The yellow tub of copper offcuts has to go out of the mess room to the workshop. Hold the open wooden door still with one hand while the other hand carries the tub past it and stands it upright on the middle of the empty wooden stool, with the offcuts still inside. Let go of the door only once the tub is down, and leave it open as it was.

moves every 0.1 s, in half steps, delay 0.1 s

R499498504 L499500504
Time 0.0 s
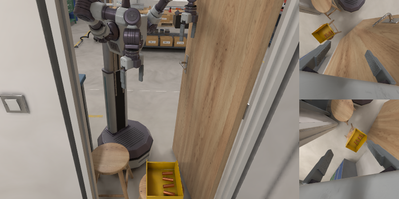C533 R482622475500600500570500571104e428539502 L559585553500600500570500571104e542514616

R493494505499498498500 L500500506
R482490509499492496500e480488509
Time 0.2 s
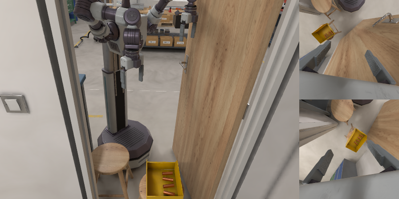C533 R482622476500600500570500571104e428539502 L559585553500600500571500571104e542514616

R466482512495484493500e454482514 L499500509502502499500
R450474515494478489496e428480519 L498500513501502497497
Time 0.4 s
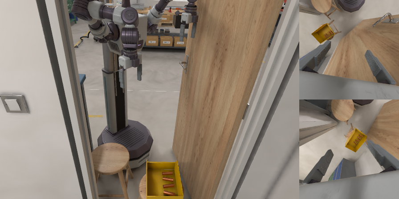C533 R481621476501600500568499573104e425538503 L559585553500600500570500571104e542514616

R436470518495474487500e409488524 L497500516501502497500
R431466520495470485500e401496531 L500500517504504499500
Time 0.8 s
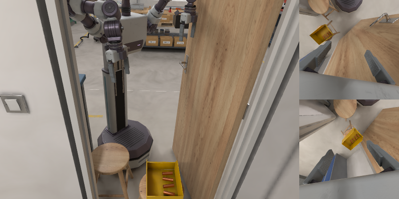C533 R466614480513599496550497587100e405535509 L559585556502600503572497569101e541513617

R429464521493466486500e406508546 L503504520505506496500
R431468522493466486500e414510549 L502504525505506496496
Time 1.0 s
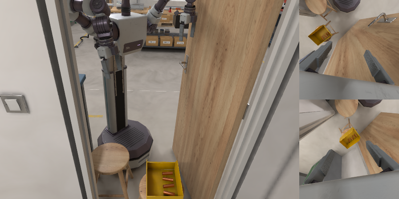C533 R458611481520598496538496592096e393535514 L559585558503600505573494568096e541513617

R433474521492468488500e423510553 L503504527505506496500
R437480520490468489496e431516550 L501504527505506496497
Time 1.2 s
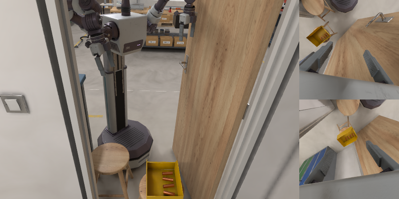C533 R451607483526596496526497597096e382537520 L559586560505600507575492566093e540512617

R442488516488468489500e436526542 L502504529507506495500
R450498513486470490500e445524543 L502502529509506495497
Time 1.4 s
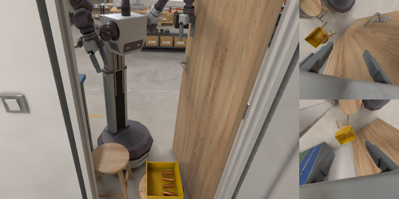C533 R444606485531595495514501599092e374539525 L560586563506599509576490564089e540512619

R456510513484470491500e451524543 L501504527509508495500
R462516511482470491497 L501504527508508497497
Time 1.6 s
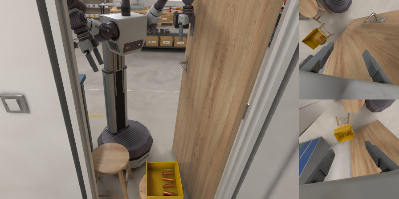C533 R439606487536593494502506600092e367543530 L560587565509599512578486561086e539511619

R470526511481470494500 L502504531508508497500
R478536510479470495500 L502504531507506495497
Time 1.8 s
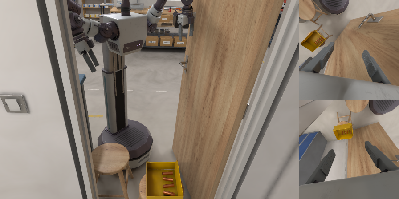C533 R435609487540591492491513599089e362547535 L560587568510598514579483558083e539511620

R487544507476472493500 L502504529509506495500
R493552505475476494496 L502504529509508495496
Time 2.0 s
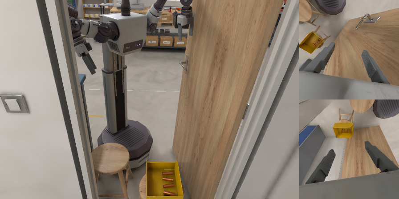C533 R433613488543589489480522596089e357552538 L560588571512598517580480556080e538510621

R501562502473476497500 L501504527507508495500
R506570500471478497500 L502504529507508495497
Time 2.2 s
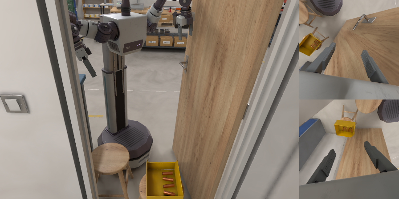C533 R433620488547587484472531591085e354557540 L561589574515597520582477553076e537509621

R515576499471480497500 L502504529507506495500
R522582496470480498497 L502504529507506495497
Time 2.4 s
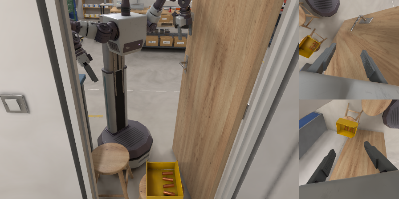C533 R434628488549585479465541584085e352561542 L561589577517596522583474550073e537509622

R528590494468482499500 L502502529509508495500
R532592493468482499500 L502502529509508495497
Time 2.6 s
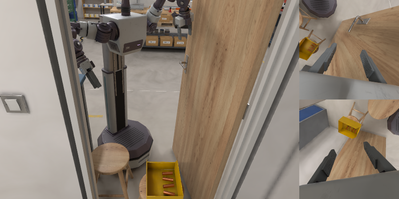C533 R437638487551582473458551575082e351564541 L561590580519595524584471547070e537508623

R537592491468482501500 L501504527507506495500
R542590487469482502496 L501504527507506495497
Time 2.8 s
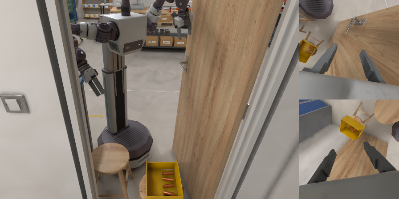C533 R441648486554578468453559566082e351569539 L561590582522594526584468543067e536508624

R545590484470482506500 L504504528509508495500
R549588483472480510500 L504502528509508495496
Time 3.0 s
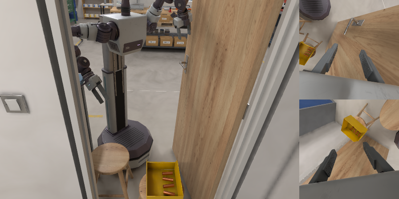C533 R445658484555575463448565555078e353574533 L561590585525593528585465540064e536507625

R554586479473480514500 L502502529507506495500e489494504
R559580475476480517495 L502504529507506495497e489494504
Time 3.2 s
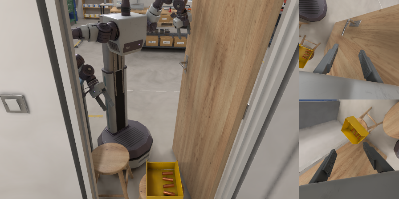C533 R451668482555573460441568544078e358580525 L562591588527591530585462536060e535507625

R564574471479482520500 L502504529507508495500
R567568468481482524497 L502502529508508497497
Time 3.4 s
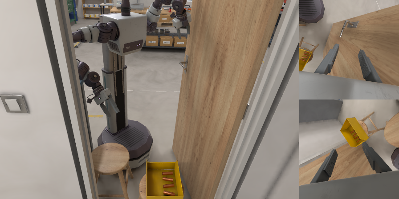C533 R458677478553574458434567533073e365586516 L562591590530590532585460533057e534506626

R572560464484482527500 L502502529508508497500
R573552461487484530500 L501504527507506495500
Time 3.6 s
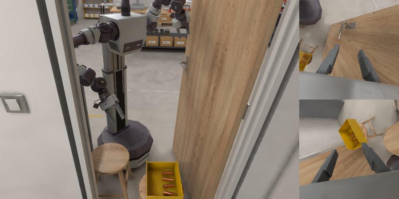C533 R465685474549575457425562524070e374593508 L562592593532589534586458529054e534506627

R573542460490486531500e614536443 L500502525507506495500
R571534460491488535496 L502502525507506495496
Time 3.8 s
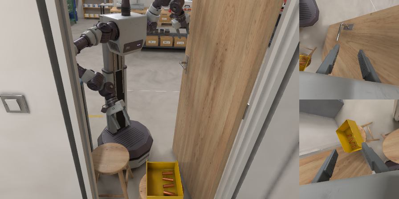C533 R473690470543579456418554517070e384599502 L563592596534587535586456526054e533505628

R572526458494490536500 L502502523505506496500
R570520458496490535500 L501502521506504498500
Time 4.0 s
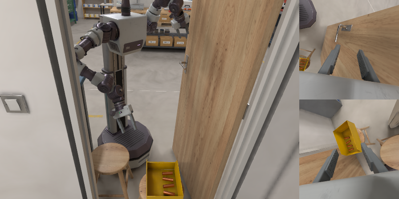C533 R479693466537582456412546512066e397601496 L563592597536586536586454524050e533505629

R568518457496492537500 L500502519506504498500
R566516458496492537497 L500502517504504499497
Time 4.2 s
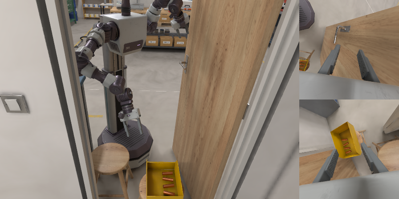C533 R489697459525586456405531506066e412603492 L563593600538584538585452520050e532505629

R563514461497492535500 L501500515503504497500
R558512465496494531500 L501500515
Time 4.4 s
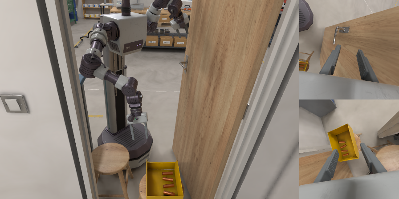C533 R494698455517588456402521504063e428604491 L563593601539584538585452519047e532505629

R546508473498496524500 L498500511502502499500
R532504482498498518500 L497500510
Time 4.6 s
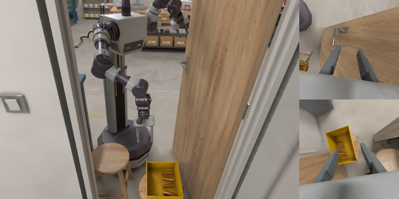C533 R502700450506589455400507500063e442605492 L563593602541583539585450517047e532504630

R516502492498498511500
hold
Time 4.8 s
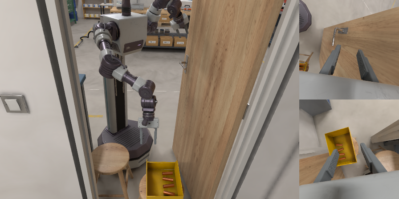C533 R505701448501589455400501499063e451606494 L563593603541583539585450517047e532504630

hold
hold
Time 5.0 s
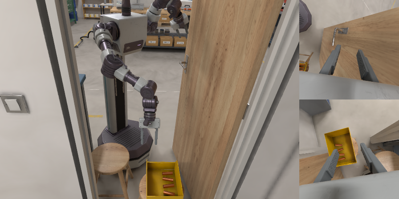C533 R506701448500589454400500499063e454606495 L563593603541583539585450517047e532504630

hold
L501500504
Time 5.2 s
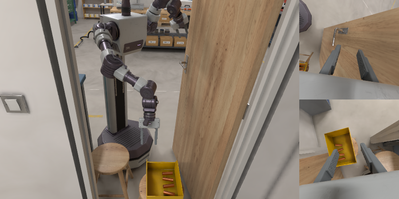C533 R505701448500589454400500499063e454606495 L563593603541583539585450517047e532504630

hold
R499498504 L501500508
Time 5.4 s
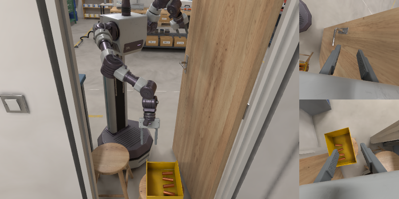C533 R505701448500589454400500499063e454606495 L563593603541583539585450517047e532504630

hold
hold
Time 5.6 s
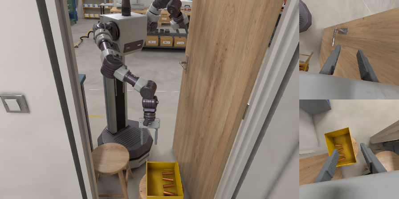C533 R505701448500589454400500499063e454606495 L563593603541583539585450517047e532504630

hold
hold
R499504503e510504503 L501506502e497508491
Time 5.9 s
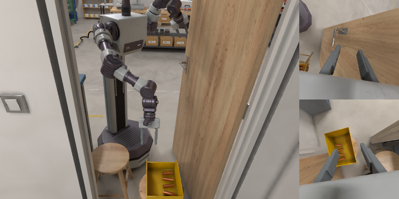C533 R505701448500589454400500499063e454606495 L563593603541583539585450517047e532504631

R499514503e510514503 L499516503e497518491
R501524502e507530502 L499526504e499532492
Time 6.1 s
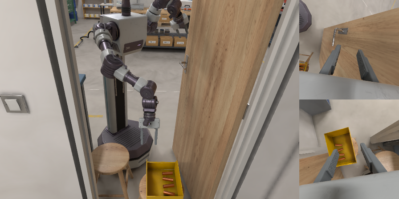C533 R505702448500589454400500499063e454606495 L563594603541583539585450517047e532505630

R501534504e507540502 L499538504e502542493
R499546504e508548504 L501546504500500500500e506546492
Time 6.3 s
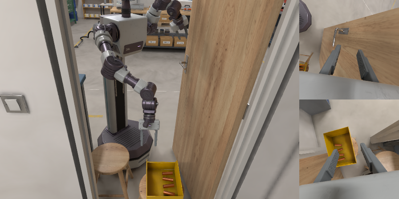C533 R505704448500589454400500499063e454609495 L563597603541583539585450517047e532508630

R501550502e508550506 L501552504e511548488
R499544503e508546504 L499548504e507546491
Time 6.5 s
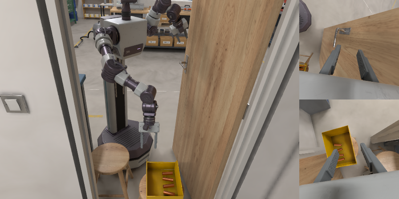C533 R505710448500589454400500499063e454614495 L563602603541583539585450516047e532512630

R499538503e505544502 L499542503e502544493
R499536503e505544502 L499538503e502544495
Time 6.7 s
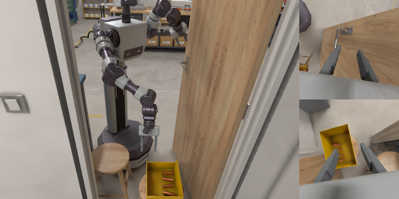C533 R505715448500589454400500499063e455619495 L564608603541582539585450516047e533517629

R497538503e505544502 L499540504e502544495
R499540503e505544502 L499542504e502544493
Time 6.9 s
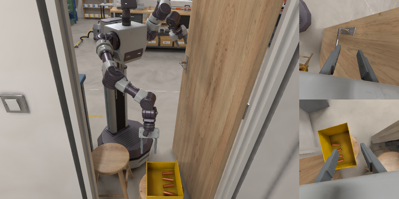C533 R505720448500589454400500499063e455624495 L564612603541583539585450516047e533522629

R501538502e505542502 L499538503e500542494
R501538504e507542502 L499538503e502542493
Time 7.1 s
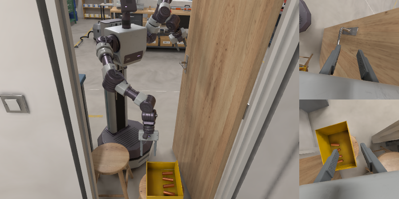C533 R505724448500589454400500499063e454628495 L564617603541583539585450516047e533526629

R499536503e505542502 L499540503e504542494
R499534503e505542502 L499538504e502542495
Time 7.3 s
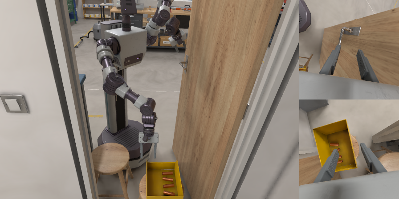C533 R505728448500589454400500499063e455633495 L563620603541583539585450516047e532531629

R499534503e505540502 L499536504e501542496
R499538503e505542502 L499538503e502544495
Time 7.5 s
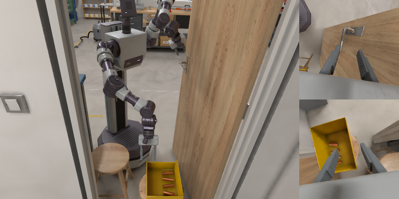C533 R505733448500589454400500499063e455637495 L563625603541583539585450516047e533535629

R499538503e505544502 L499540503e502544493
R499538503e505544502 L501540502e502544493
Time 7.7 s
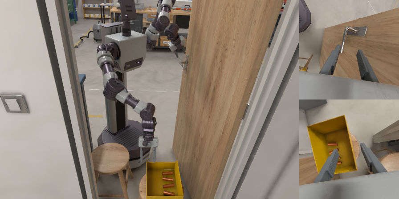C533 R505737448500589454400500499063e455641495 L563630603541583539585450516047e533539630

R501536502e505542502 L501538504e501542496
R501534502e505540502 L499536504e501542496
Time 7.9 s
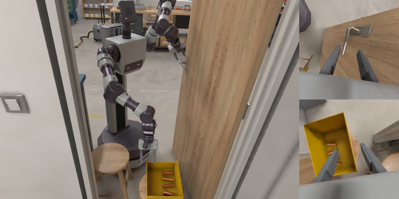C533 R505742448500589454400500499063e454646495 L563634603541583539585450516047e533544629

R499526503e504536499 L499528504e495538498
R499516503e502524499 L499518503e495528498
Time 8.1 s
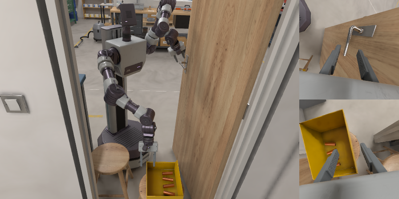C533 R505746448500589454400500499063e455650495 L564638603541583539585450516047e532548630

hold
hold
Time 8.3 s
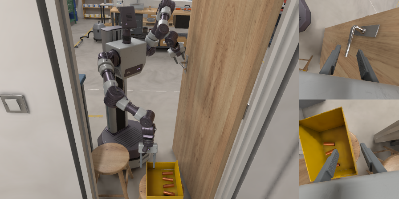C533 R505748448500589454400500499063e454653494 L563640603541583539585450516047e531551630

hold
hold
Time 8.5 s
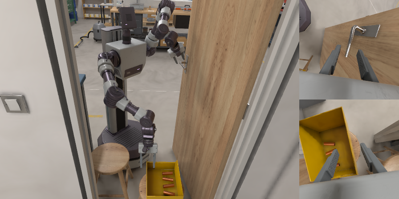C533 R505748448500589454400500499063e454653494 L563640603541583539585450516047e531551630

hold
R499512503500500500496 L503508509
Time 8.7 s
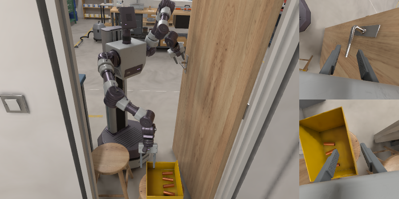C533 R505748448500589454400500499063e454653494 L563641603541583539585450516047e531551630

R499526503500500500489 L509516514
R499544503 L515526518
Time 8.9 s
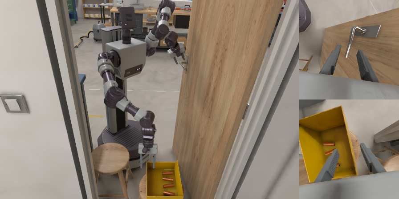C533 R505750448500589454400500499059e454654495 L564642604541583539585450516047e532552630

R498554501500502500491 L518532521500500500497
R496554501 L516532522
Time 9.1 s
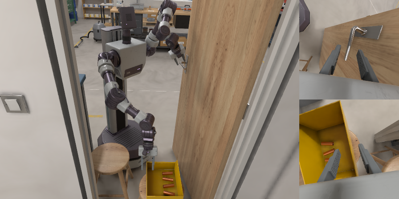C533 R505756448500589455400500499051e456657496 L566645606541582539585450516047e535553631

R499548503500500500491 L514530521
R497546503 L513528519
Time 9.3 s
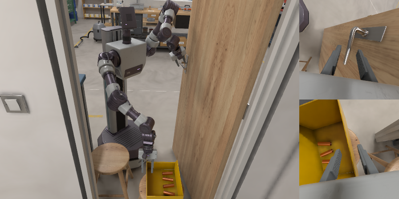C533 R505762448500589455400500500044e458661498 L568648608541582539585450516044e538554631

R499544503500500500493 L514526516
R499538503 L511524513
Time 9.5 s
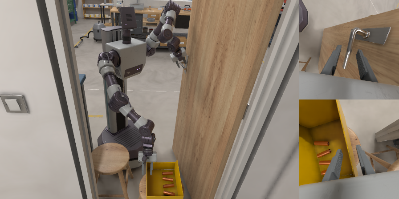C533 R505767448500589455400500500037e460664500 L569651609541583539585450516044e541555631

R499530503 L508520512
R499514503 L505510509
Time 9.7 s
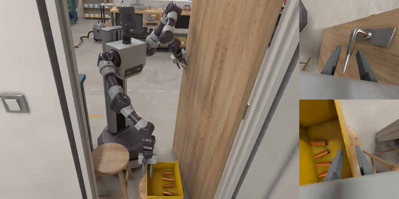C533 R505771448499589455400499500034e462668502 L571654611541583539585450516044e544557631

R499502503 L499502504500502500500
hold
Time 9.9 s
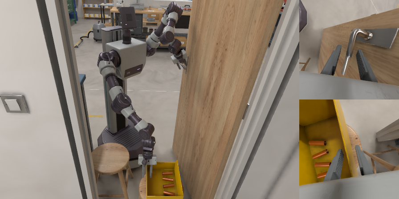C533 R505773448499589455400499500034e462669503 L571655611541583539585450516044e545557631

R498498501499500498465 L498498501500500500460
L499500503500500500460
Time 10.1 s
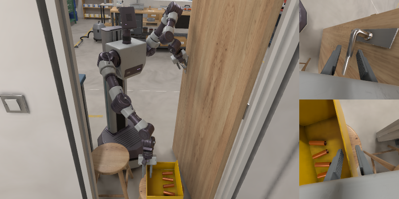C533 R505773448500589455400500500034e462670503 L571655611541582539585450516043e545557631

L499500503500500500460
L499500503500500500466
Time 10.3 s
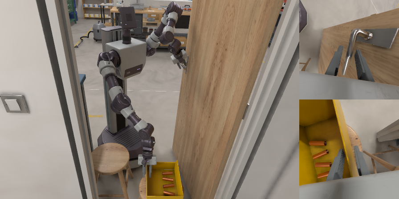C533 R505773448500589455400500500024e462670503 L571655611541582539585450516030e545557631

R499496503
hold
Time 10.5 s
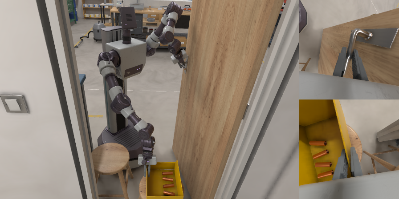C533 R505773448500589455400500500006e462670503 L571655611541582539585450516016e545557631

hold
hold
